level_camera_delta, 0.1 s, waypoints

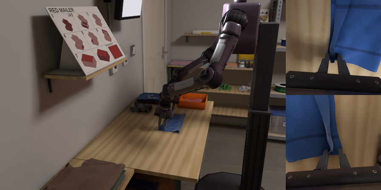R 175 709 1748, -14 99 4, -94 -15 29, 25. L 101 709 1493, -14 99 4, 95 15 -29, 21. Base. Camera 1512, -1 32 95, 100 2 0

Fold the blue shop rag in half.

R490500500499500500503 L490495505500500500506 B500500500
